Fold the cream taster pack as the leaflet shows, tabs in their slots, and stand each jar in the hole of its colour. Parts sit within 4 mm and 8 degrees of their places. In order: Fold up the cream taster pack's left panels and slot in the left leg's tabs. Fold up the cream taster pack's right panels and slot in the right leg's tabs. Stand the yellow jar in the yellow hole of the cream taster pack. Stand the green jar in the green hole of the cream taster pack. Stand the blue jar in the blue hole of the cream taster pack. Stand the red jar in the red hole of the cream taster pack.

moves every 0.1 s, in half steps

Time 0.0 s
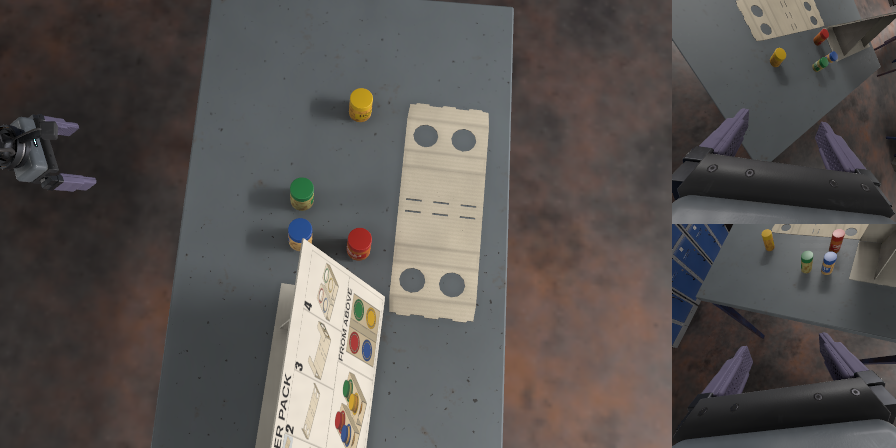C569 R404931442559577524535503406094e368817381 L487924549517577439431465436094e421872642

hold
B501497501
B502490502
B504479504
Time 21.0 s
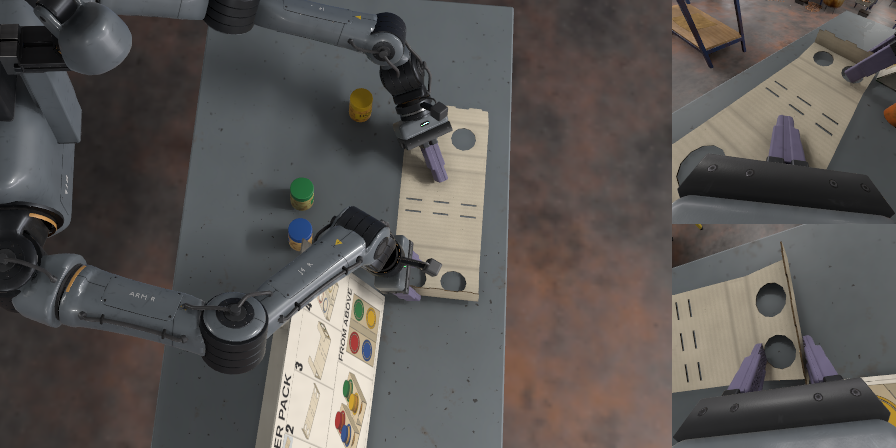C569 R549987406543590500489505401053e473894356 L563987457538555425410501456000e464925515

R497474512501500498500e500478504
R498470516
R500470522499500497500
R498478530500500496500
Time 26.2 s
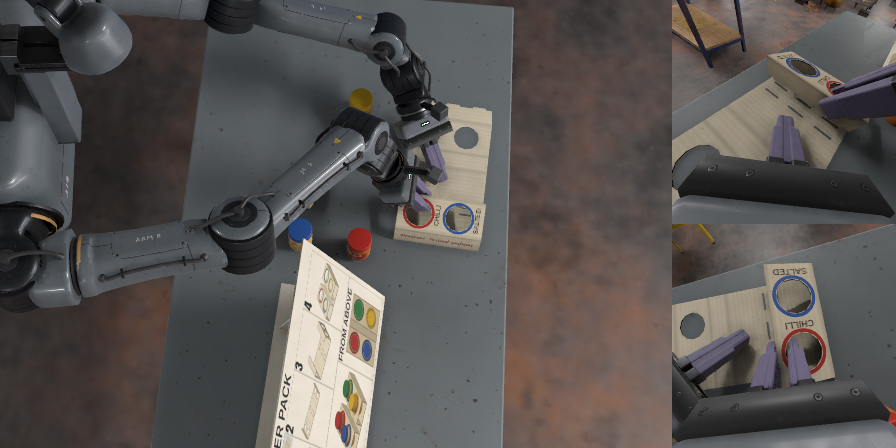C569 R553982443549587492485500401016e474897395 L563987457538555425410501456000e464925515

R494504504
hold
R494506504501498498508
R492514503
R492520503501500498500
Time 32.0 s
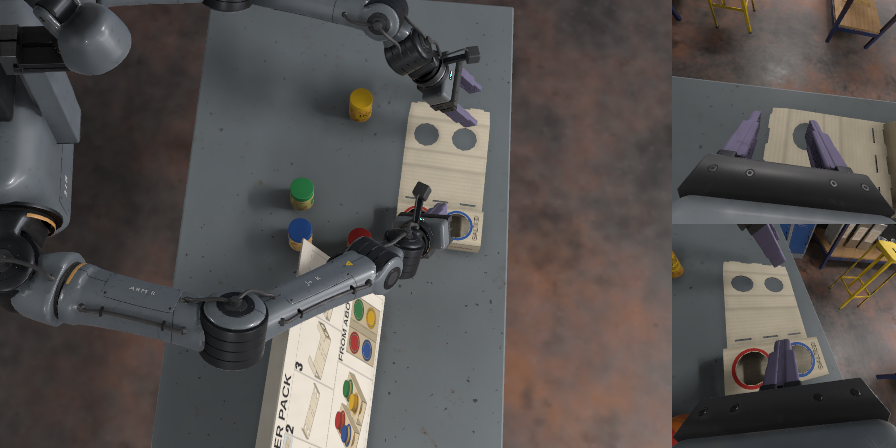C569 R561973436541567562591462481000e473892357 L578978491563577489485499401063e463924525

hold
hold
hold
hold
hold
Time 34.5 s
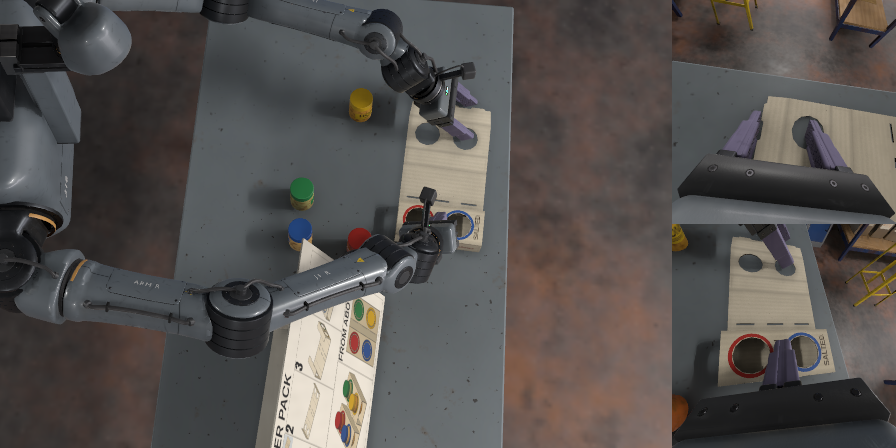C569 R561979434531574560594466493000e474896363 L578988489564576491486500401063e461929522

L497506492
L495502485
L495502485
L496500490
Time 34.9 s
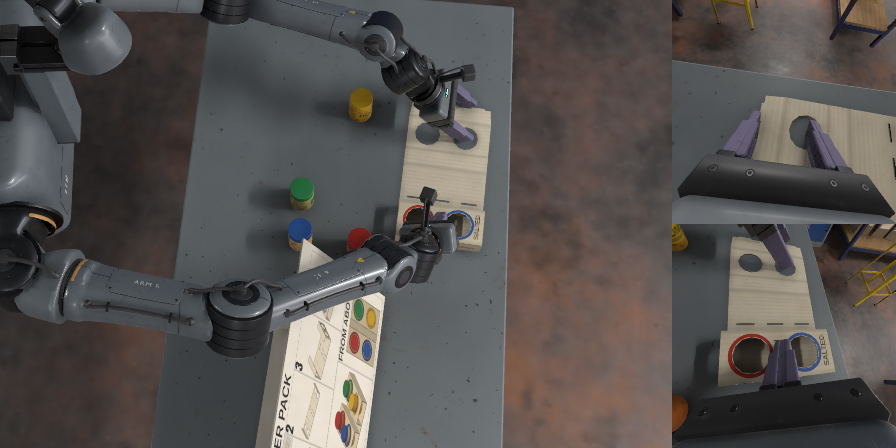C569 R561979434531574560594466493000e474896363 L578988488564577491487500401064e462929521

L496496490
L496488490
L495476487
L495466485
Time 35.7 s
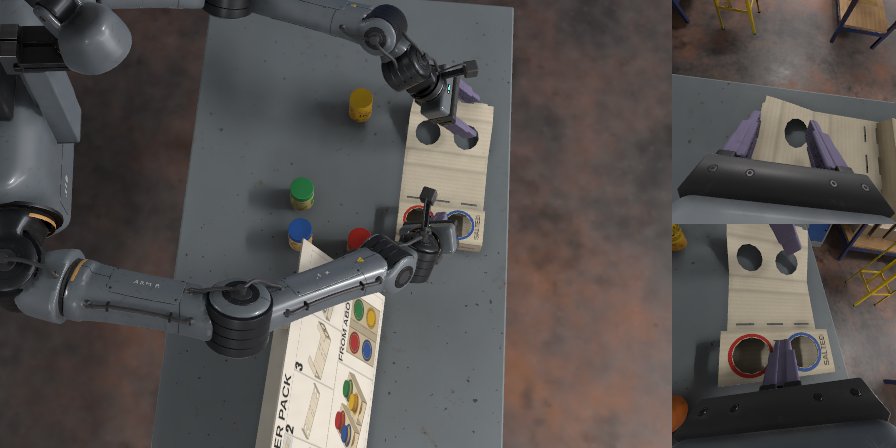C569 R561979434531574560594466493000e474896362 L577977485564577494487503401064e463925522

L494474474512502498500
L495474472512502498500
L493478471510502498500
L494482474508502497500
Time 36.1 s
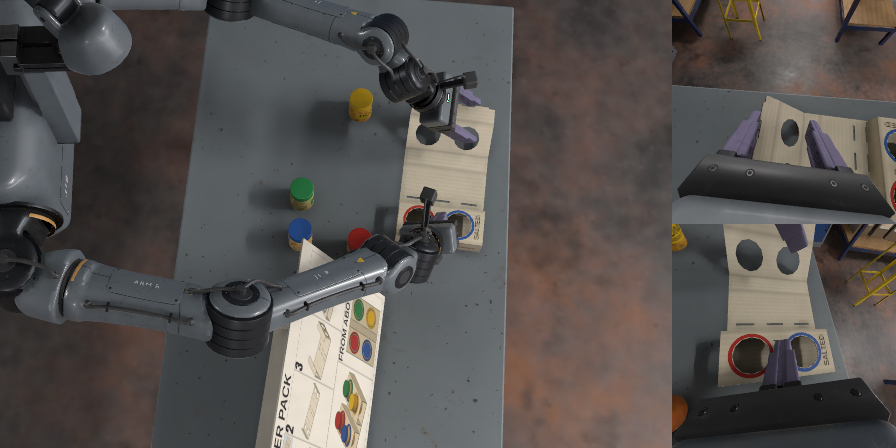C569 R562979434531574560594466493000e474896363 L576971479565576501487513402063e464923519

L498500495500500500500
L501516518490500502500
L500526530488500504500
L501528529486500503500
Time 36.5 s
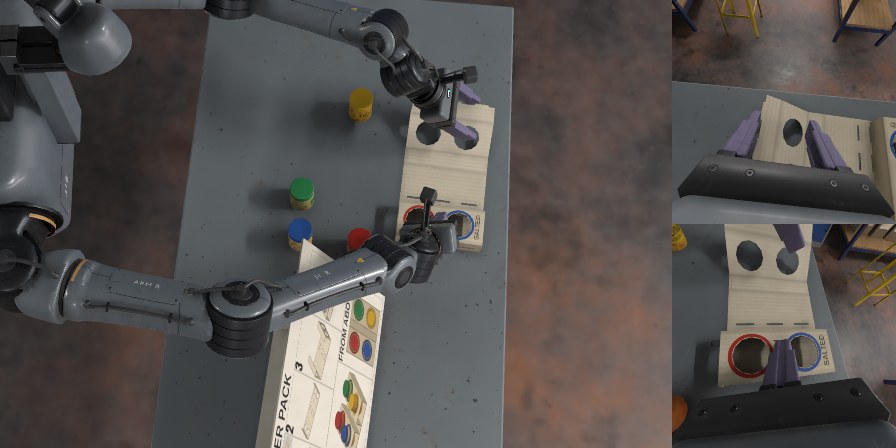C569 R562979434531574560594466493000e474897363 L577974483564576496487507401063e464924521

L502530527486500503500
L498532530488500502492
L485530531
L469530528
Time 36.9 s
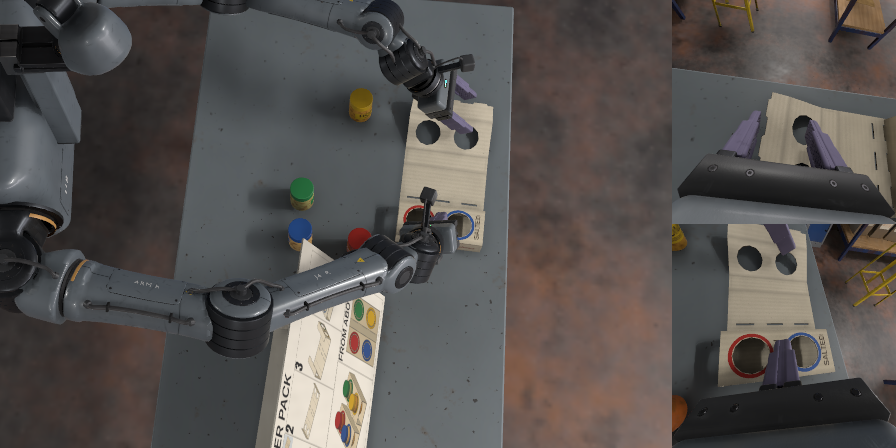C569 R562979434531574560594466493000e474897363 L575981489564577491487500401063e461927525

L468528519497500501500
L476524510495500502500
L488514504496500500500
hold
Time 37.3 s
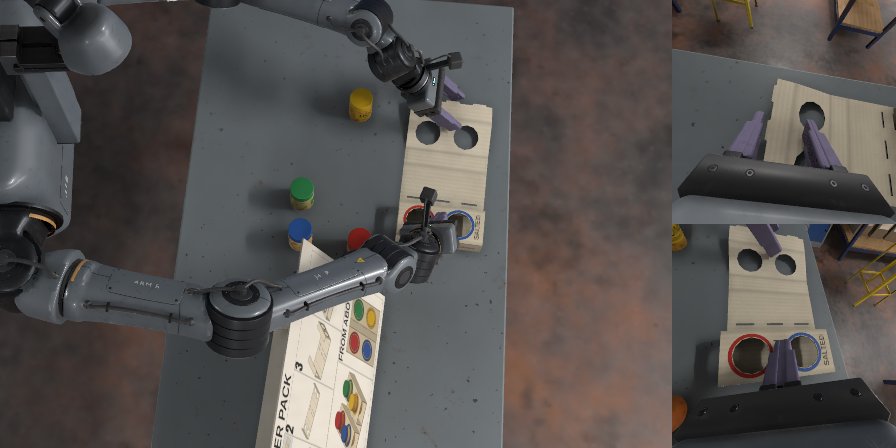C569 R562979434531574560594466493000e474897363 L571985491564576489487497401055e457931531

hold
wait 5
L497502501
hold
hold
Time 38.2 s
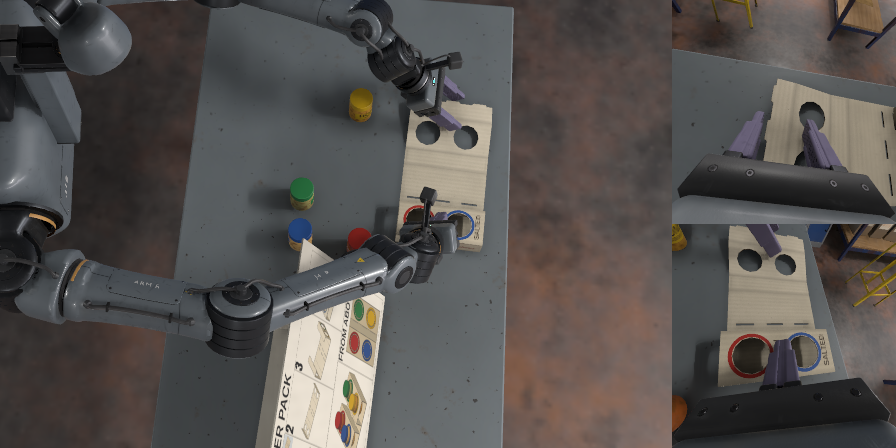C569 R562979434531574560594466493000e474897363 L571985491564576489487497401055e457931531

L497504492502500501500
L496504483506500500493
L497502486513500499500
L498502490523502497500
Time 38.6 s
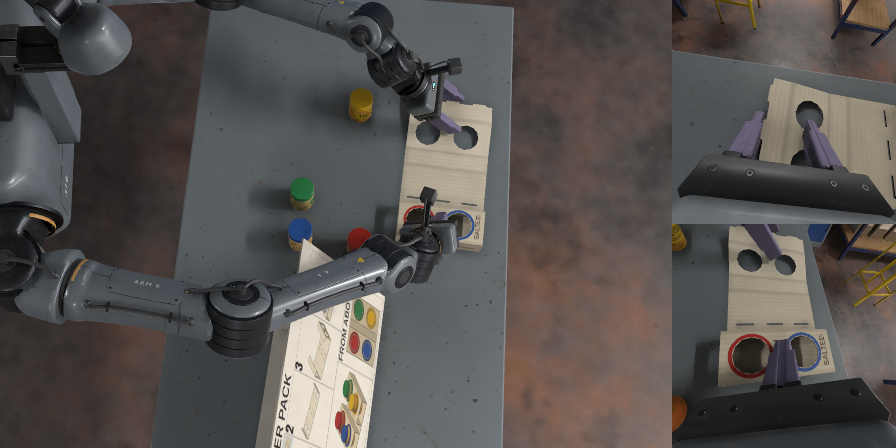C569 R562979434531574560594466493000e474896363 L571985490564577492487501401056e458931529

L497506486526502496500
L495506476523502497500e506504476
L495500470516502498500
L494494467507502499500
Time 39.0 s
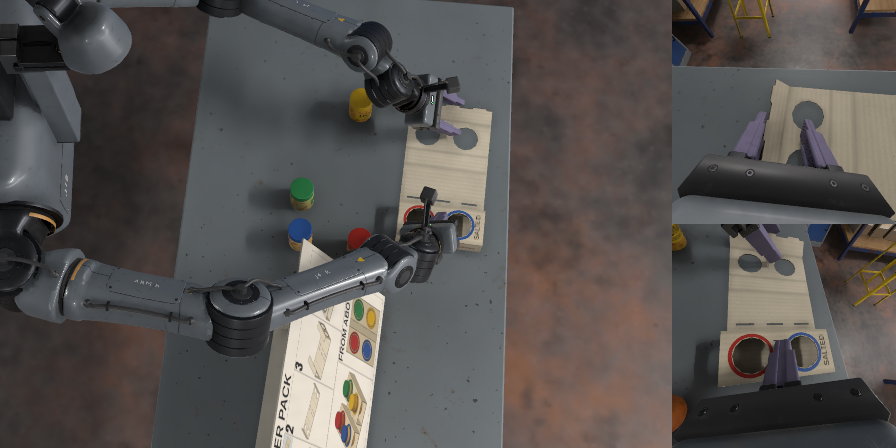C569 R562979434531574560594466493000e474896363 L571985488566575508488521403049e460931525

L494492474490502502500
L494490478474502504500
L493490480473502502500
L494494478478500500500
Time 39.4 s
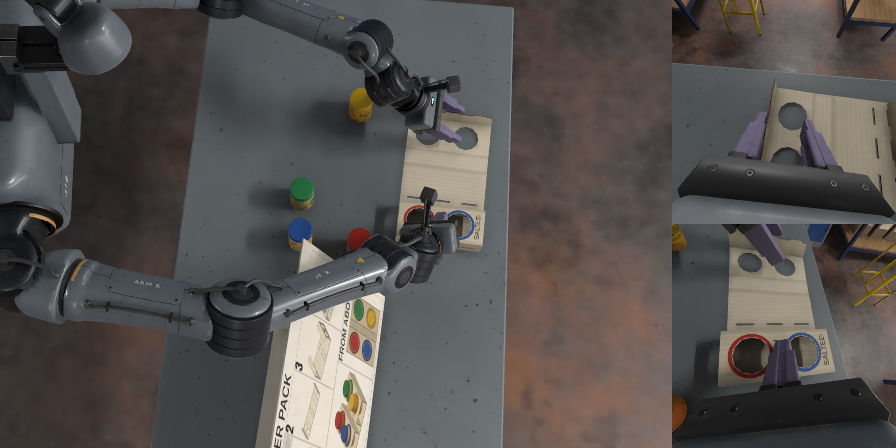C569 R562979434531574560594466493000e474896363 L570982483565576498487509401048e459931526

L494500478482500497500
L492506477484502496500
L494512478487502495500
L492516482489500495500
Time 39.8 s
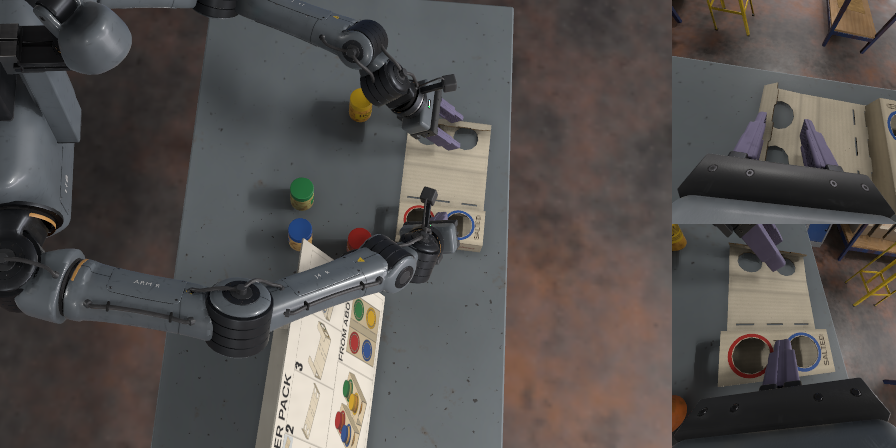C569 R562979434531574560594466493000e474896363 L570982478568573489486498401048e457934527

L494516489493500497500
L494514498496500498504
L492496510500500504500
L487480521501500509500
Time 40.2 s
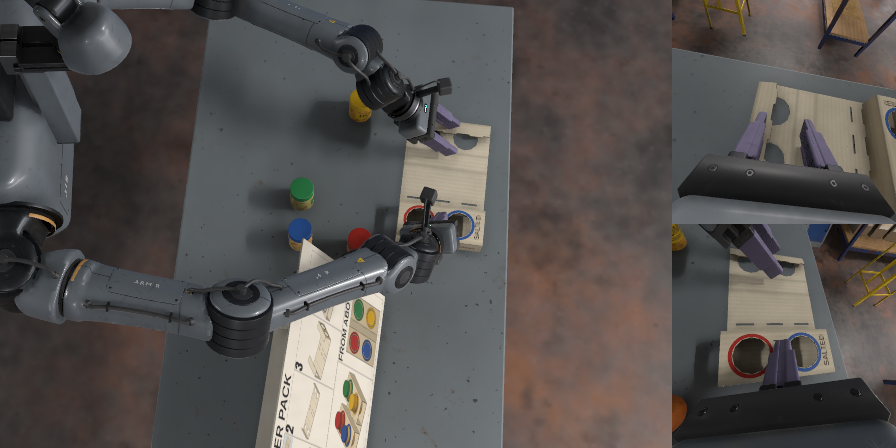C569 R562979434531574560594466493000e474896363 L569985477568572487487495401048e456936528

L482480532501500509500
R494522500 L473498539502500510500
L468516534501500507500
L469530522
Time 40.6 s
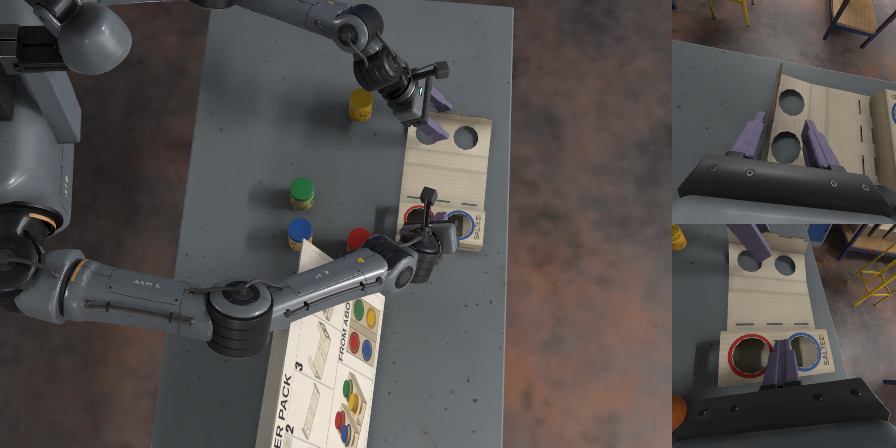C569 R562979434531574560594466493000e474896363 L564983485563576488487495401052e454935533

L480530507
L490524494
L496512488
L496504488
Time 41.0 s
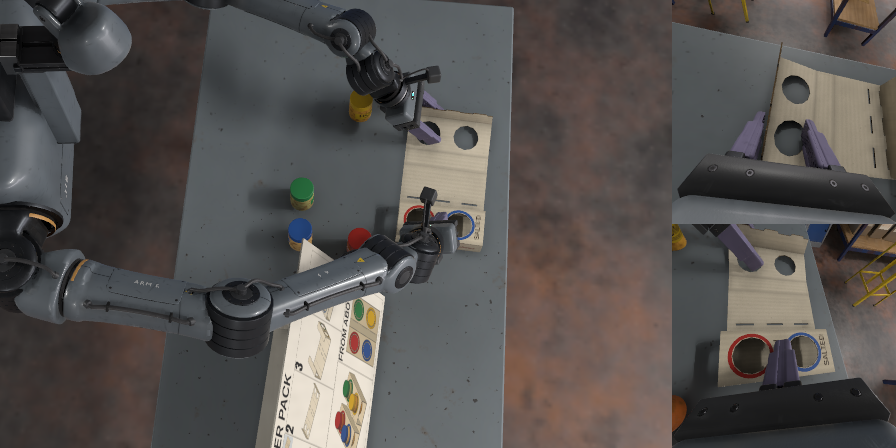C569 R562979434532574560594466493000e474896363 L561987485563577487487495401052e452938534

L496496490
L496488490
L496478490499500497500
L495472487
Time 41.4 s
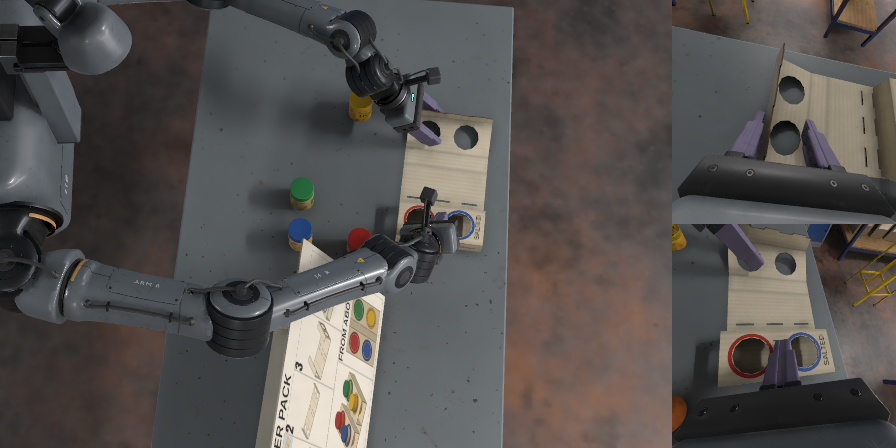C569 R562979434531574560594466493000e474896363 L561984482564576488487495401053e453937534

L494470482499502493500
L494470478498500490500
L492476473498500488500
L492484468499500487500
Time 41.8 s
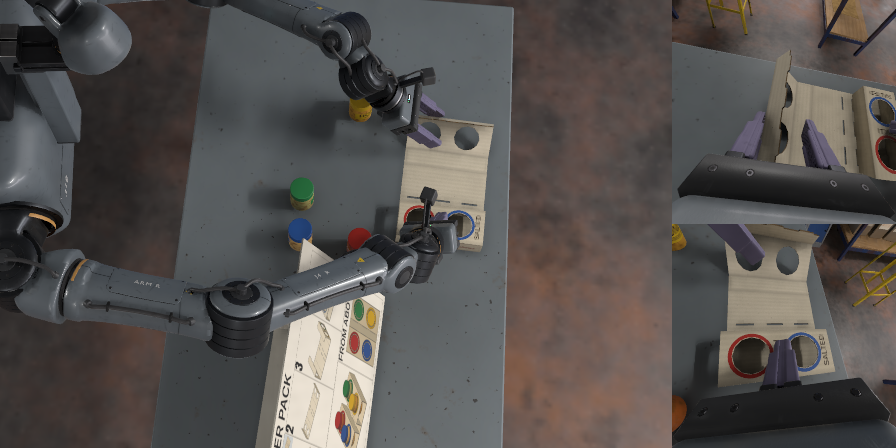C569 R562979434531574560594466493000e474896363 L560978478569571487487495401053e452937535

L491492464497500486500
L490498461496500483500
L488502460490500483500e483524504
L487508460484500487500
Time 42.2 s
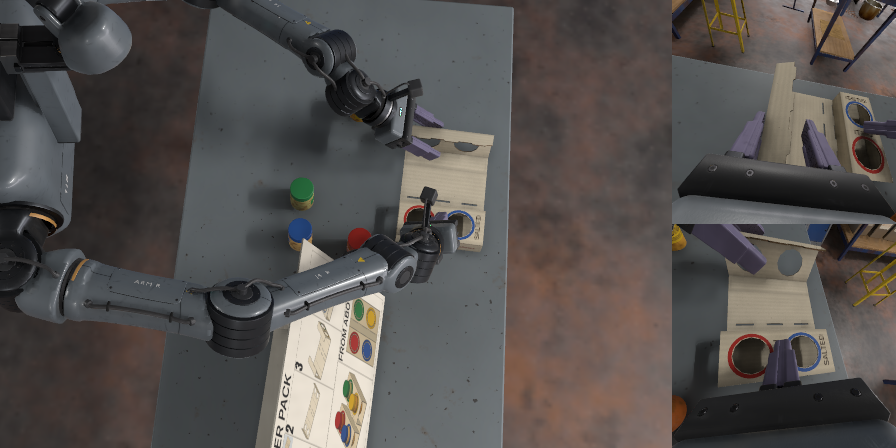C569 R562979434531574560594466493000e474896363 L560975470578561485487493401053e449940536

L486516462481498494500
L492506466482498497500
L493510469485500500500
L493512471487500501500
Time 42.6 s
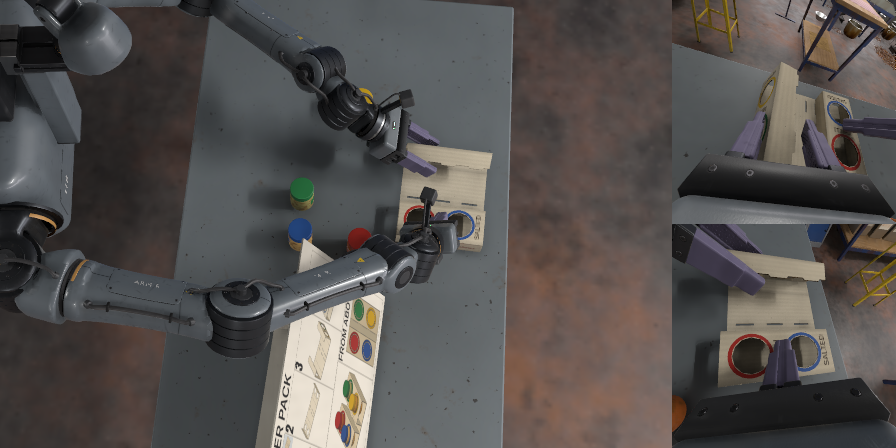C569 R562979434532574560594466493000e474897363 L558977463580557479487482402053e448944534

L493516475488500502500
L495518481491500501500
L496514490
hold
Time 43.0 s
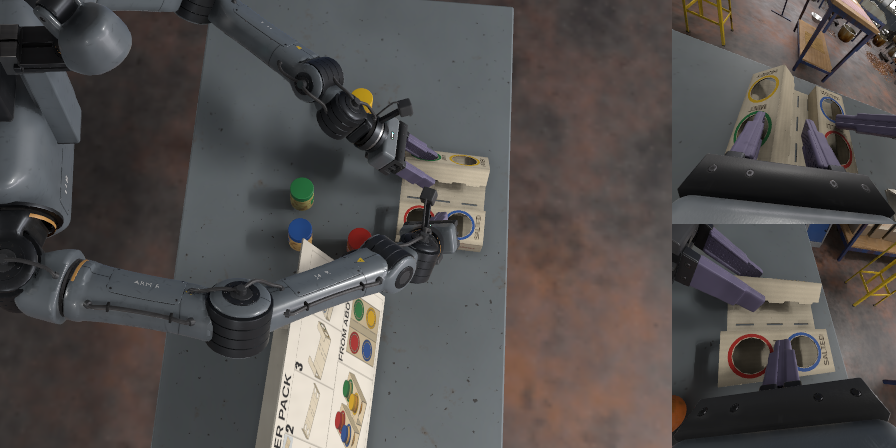C569 R562979434532574560594466493000e474897363 L557980458579556475487475404052e447946532

hold
L496502500499500502482
hold
hold
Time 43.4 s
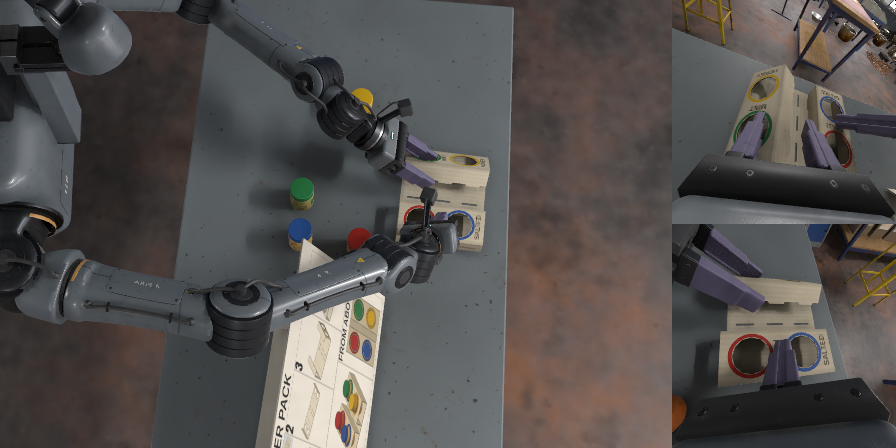C569 R562979434532574560594466493000e474897363 L557980458579556475488474404052e447946532

hold
hold
hold
L497500501
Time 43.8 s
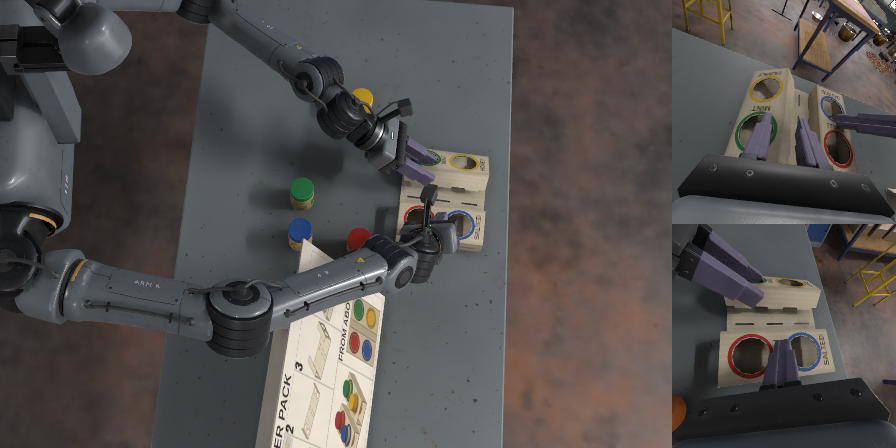C569 R562979434532574560594466493000e474897363 L557980458579556475488474404035e447946532

L499502508
L498504514
L499504513
hold
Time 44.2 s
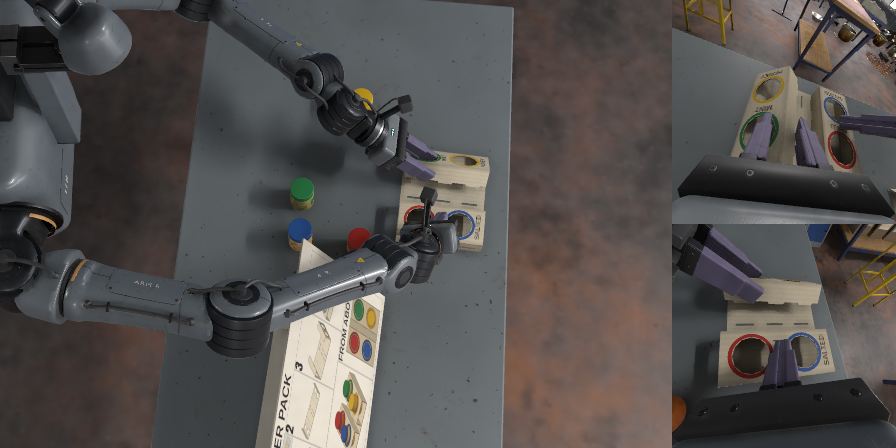C569 R562979434532574560594466493000e474897363 L557980460579556475487474404035e447946533

L497502501
L497502501500500500490
L497502501500500500490
L497502501500500500490
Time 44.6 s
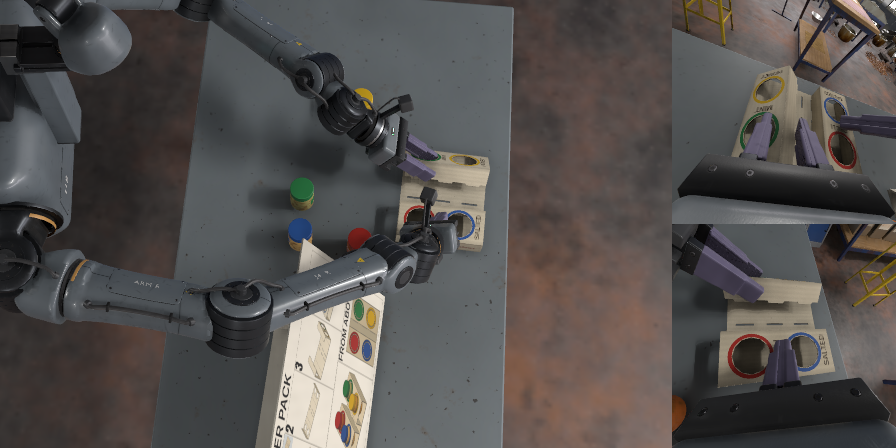C569 R562979434532574560594466493000e474897363 L558980460579556475487474404035e447946533

hold
L496502500500500500490
L496502498500500500490
L498502499500500500489
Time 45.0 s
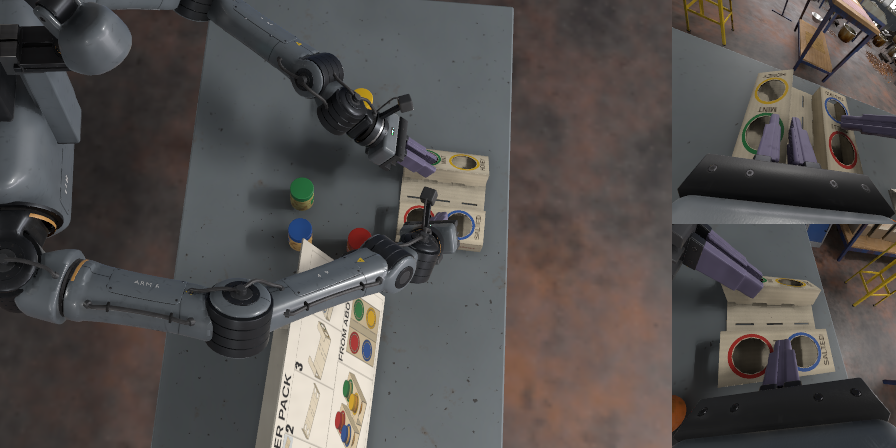C569 R562979434532574560594466493000e474897363 L557981460579556475488474404015e446946534

hold
L496500498500502500496
hold
L497502497498502499496
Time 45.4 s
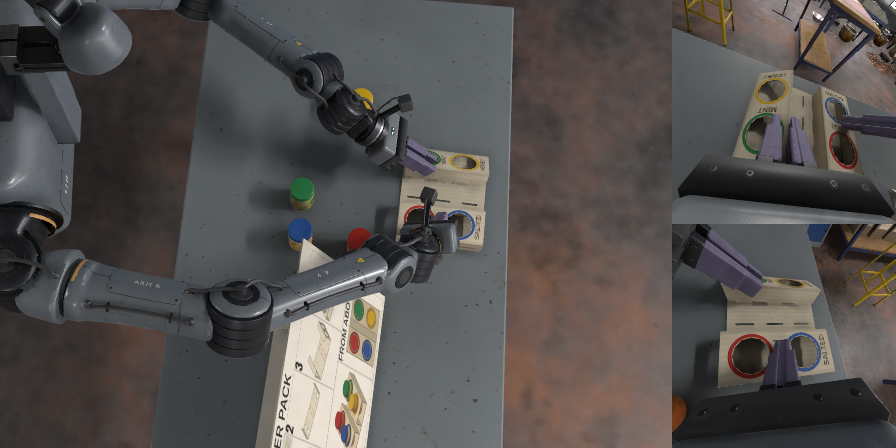C569 R562979434532574560594466493000e474897363 L557980460579556475488474404012e447946534

hold
hold
L497488492500500500506
L495478485
L494480474507502499500
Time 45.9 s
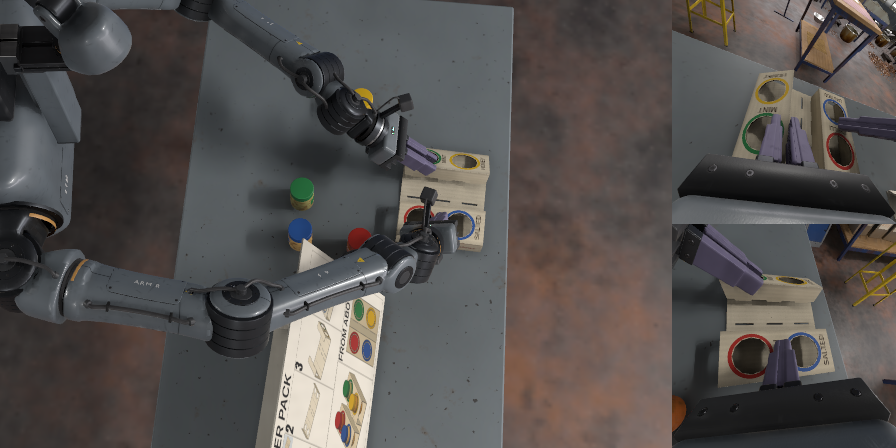C569 R562979434532574560594466492000e474896363 L557978460579556476489475404012e447946533

L491490464517502496500
L492494458521502496500
L492500458523502497500
L493506460521502496500
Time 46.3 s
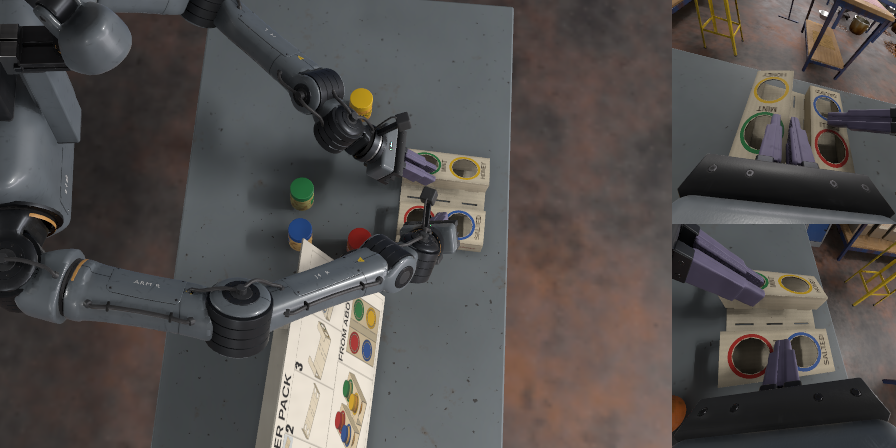C569 R562979434532574560594466493000e474896363 L557977453581558486488492401013e452943528

L491510464516502498500
L493512469509502499500
L493514475
L494510484
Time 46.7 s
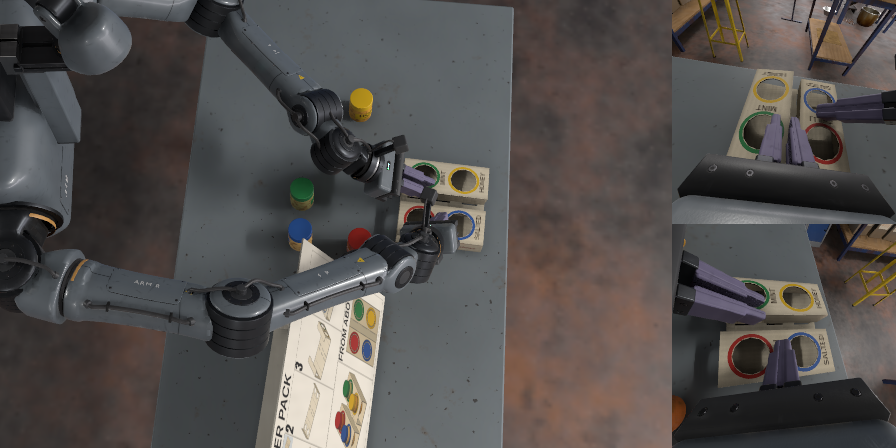C569 R562979434532574560594466492000e474897363 L556979448581557491488501401013e454941523

hold
L496504494
hold
L496506494497502501508
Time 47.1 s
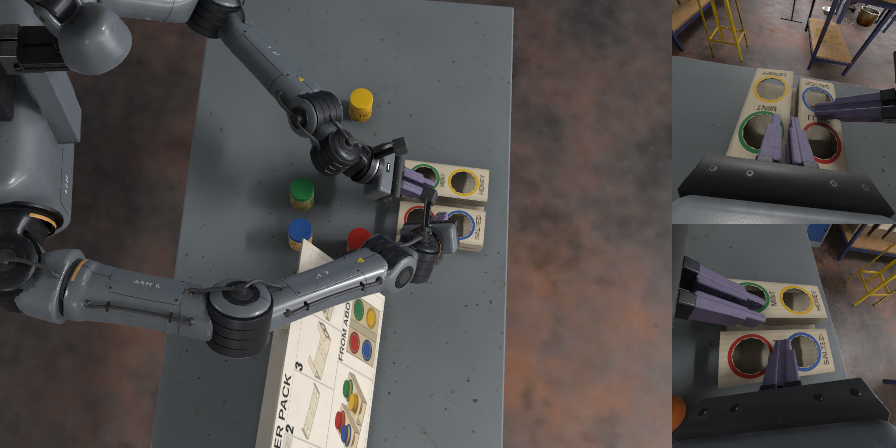C569 R562979434532574560594466493000e474897363 L556979447581557491488501401013e454942522

L496514494
L494524493500500500500
L494526493
L496524494
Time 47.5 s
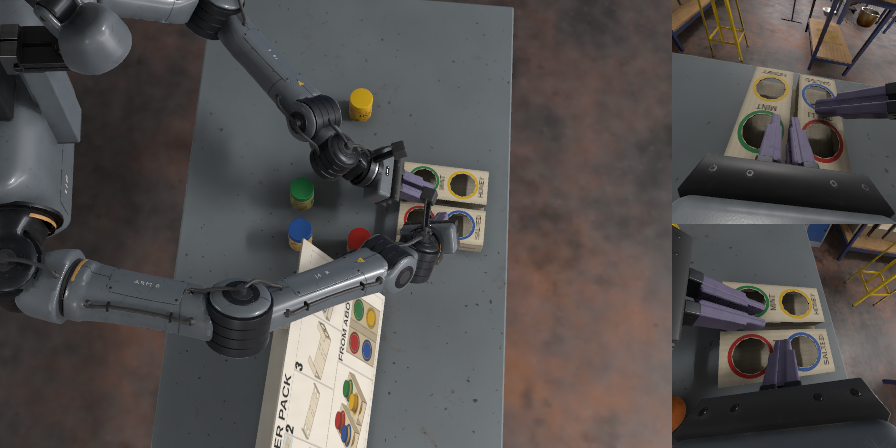C569 R562979434532574560594466493000e474896363 L556981447582557491489501401013e454942522

hold
L496520500
L497516503503502503500
L497514507506502502500
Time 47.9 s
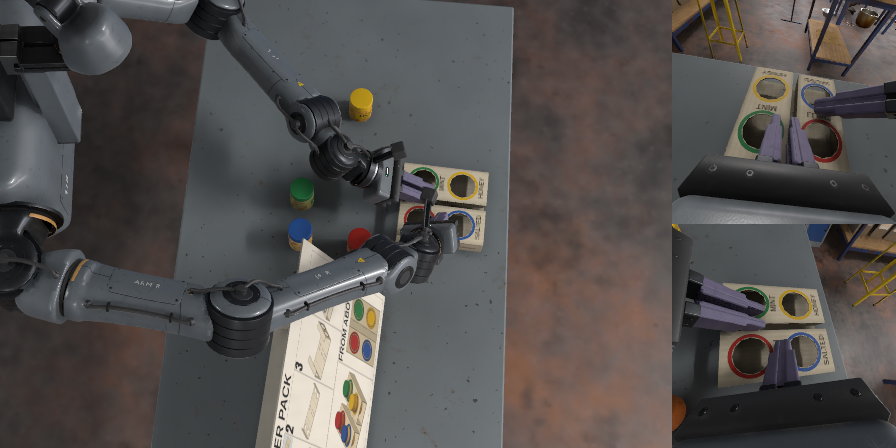C569 R562979434532574560594466493000e474897363 L556981446582557491488500401013e454942522

L497512512508500501500
L498512516508500501500
L499512519
L499514519
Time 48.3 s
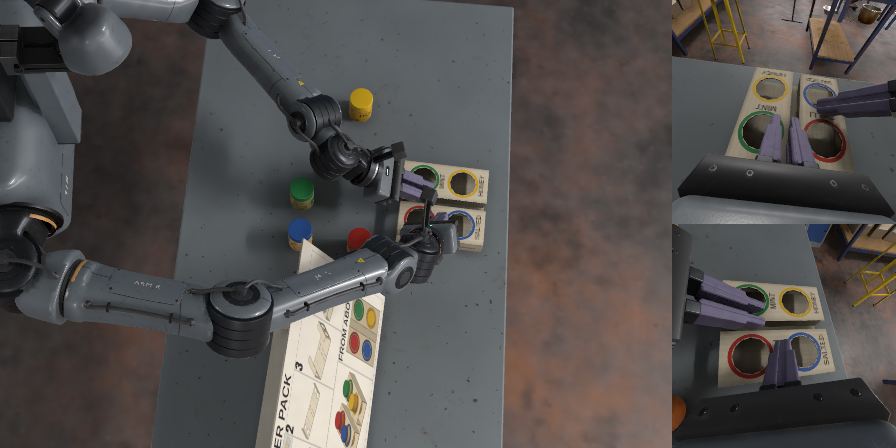C569 R562979434532574560594466493000e474897363 L556981447582557492488504401013e455941522

L499514519
L499514519
L498514514504498502508
L497514507
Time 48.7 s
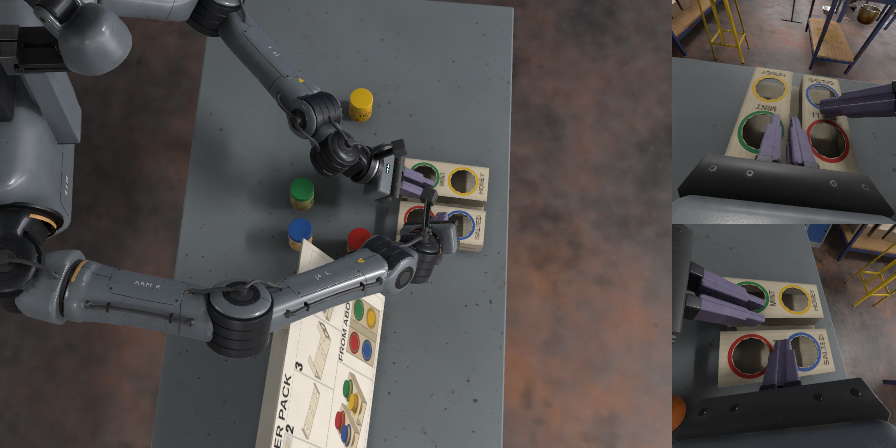C569 R562979434532573560594466493000e474897363 L556981448582557492487504401013e454941523

L498516506
hold
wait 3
L497516507502500501505
L497516512
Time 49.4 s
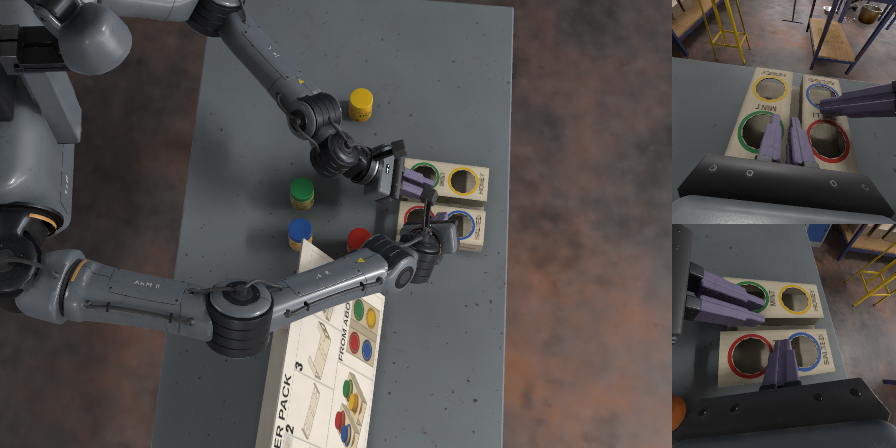C569 R562979434532574560594466493000e474897363 L556981448582557492488505401014e455941523

L498518514
L499518519503500503500
L500518520
hold
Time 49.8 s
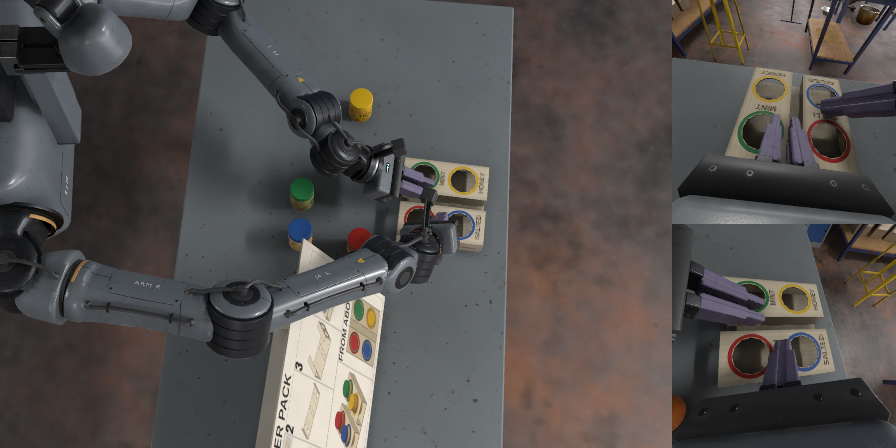C569 R562979434532573560594466493000e474897363 L556981449582556491487504401013e454941524

L498518514
L498516506
L497518503
hold
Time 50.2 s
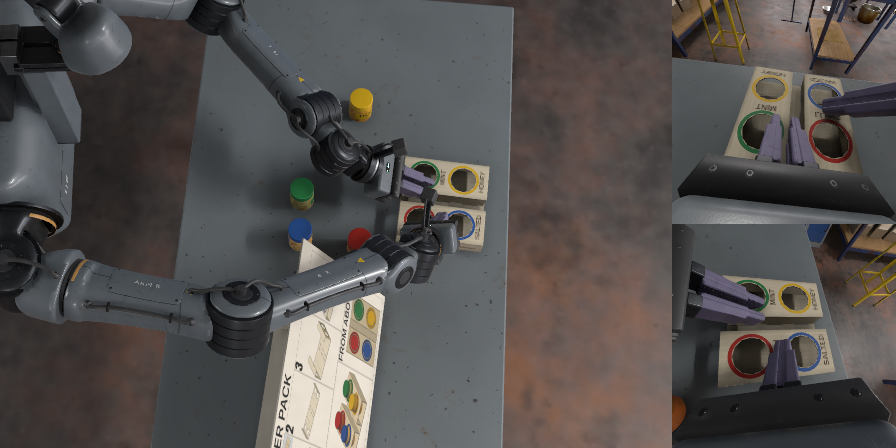C569 R562979434532574560594466493000e474897363 L556981449582557492487505401013e454941524

hold
hold
L496504500502500501500
L496506498
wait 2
L496510498501500503515
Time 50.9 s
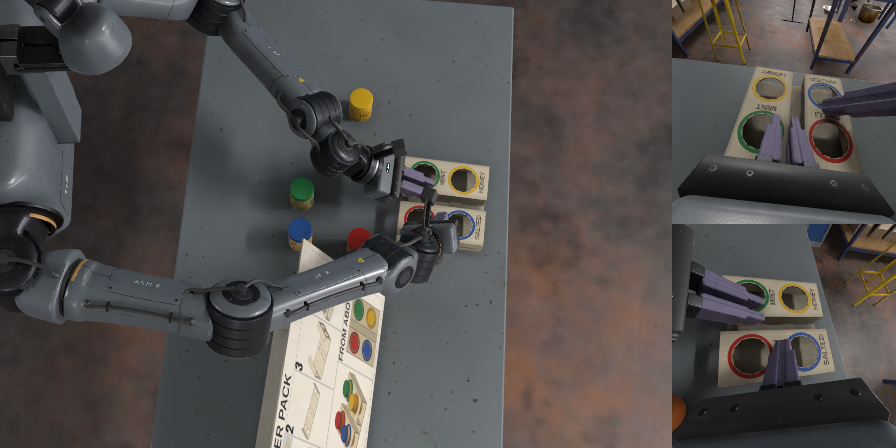C569 R562979434532574560594466493000e474897363 L556981449582557492487505401013e455941523

L496512498501500503507
hold
hold
R492512499 L497500503
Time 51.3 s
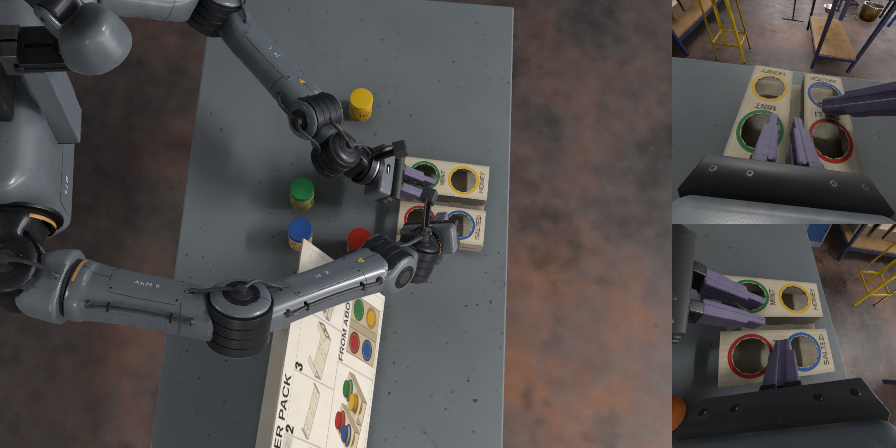C569 R562979434532574560594466493000e474897363 L556982449582557493487505401020e455941523

R492502499 L496490500
R492490499499500502500 L496472500
R496474498 L497458503
R502450490500502500500 L492452514
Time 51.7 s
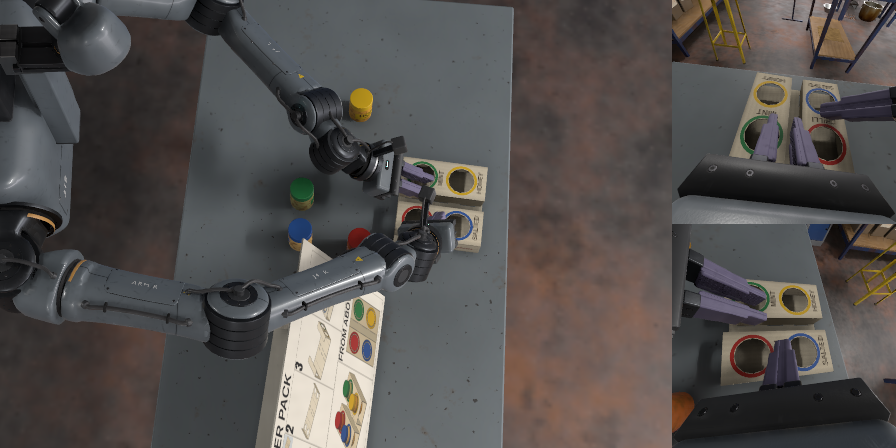C569 R561976434531574559594467493000e474894362 L555976449581558493487505401020e455940524

R503436473502504501500 L481452529498500499500
R500450444505510504500 L463466547
R497474414506518507500 L450480563498498499540
R497490399507524509500 L443492569498496499540
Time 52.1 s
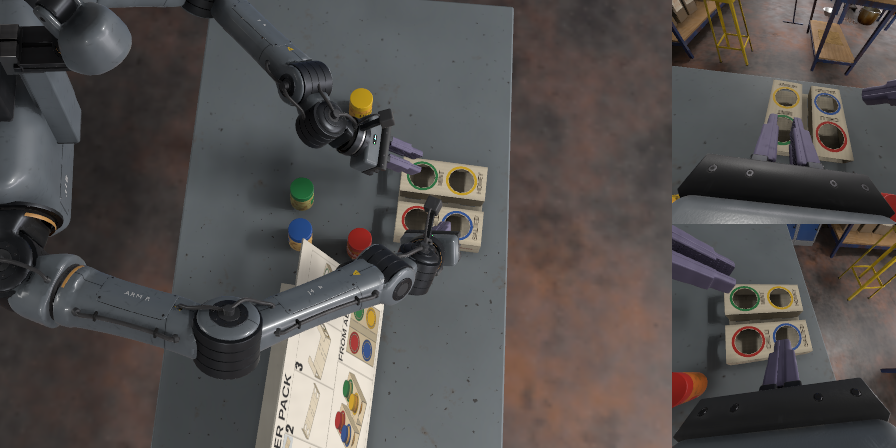C569 R561966422534573559594469484000e471887351 L548968459582557492488504401020e450941535

R498494397511526511540 L443498569496496498540
R499496398511528509540 L444502572496496498540e443510569
R499498398511530509540 L443502574498496499536
R499498398512532512540 L442502571498496499500
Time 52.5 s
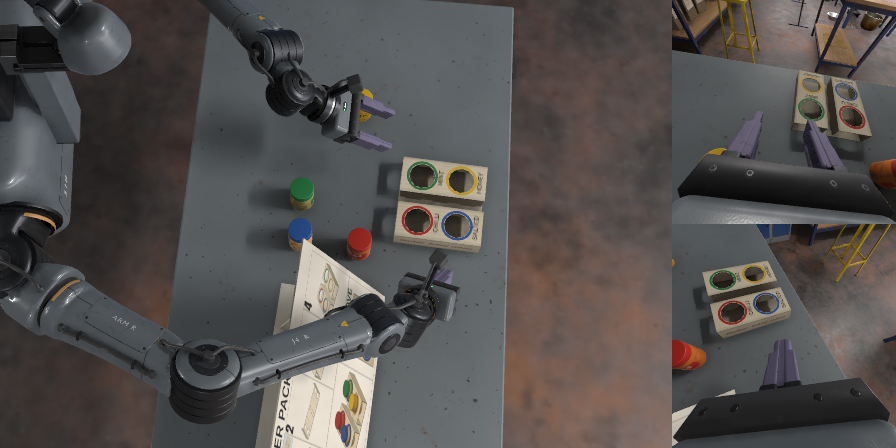C569 R561964399541571556590478461000e463888335 L535968475583556493491502400065e437943550

R500498396512532512540 L445502570496496498500
R501498399511532511540 L451502566496496498500
R499498400511532511538 L456502558498496499500
R499498404511530511500 L471506544
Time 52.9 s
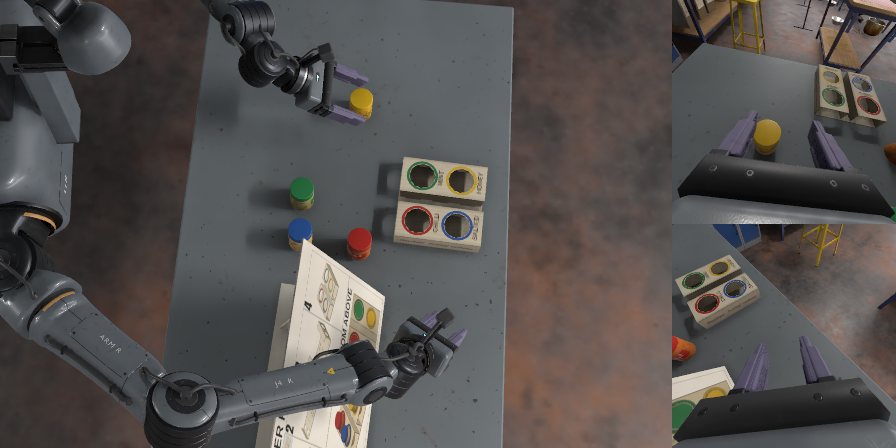C569 R561964376549571551578491439051e455889324 L523968489583555495493500400072e425939564

R501498414510526508500 L486510529
R502498434508522508500 L496506516
R500500454506520507500
R501500477503512503500
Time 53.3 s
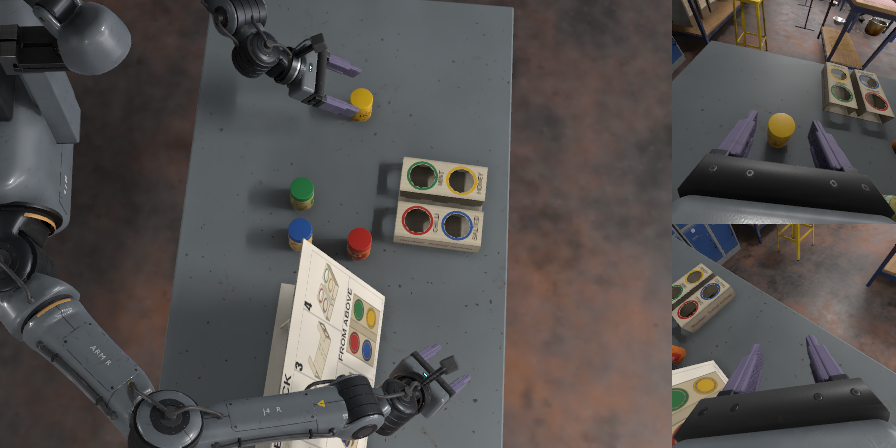C569 R561963361553571547566499425060e451891319 L521969493583555495494500400072e421937567

hold
hold
hold
hold
hold
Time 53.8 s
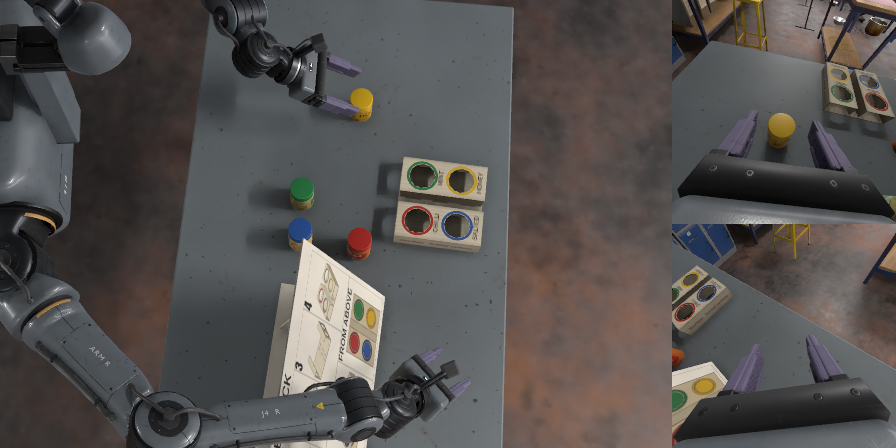C569 R561963360554571546565500424060e451891319 L521969493583555495494500400072e422937567

L511514500
L522528499498498499500
L525534497
L524534499501500498460
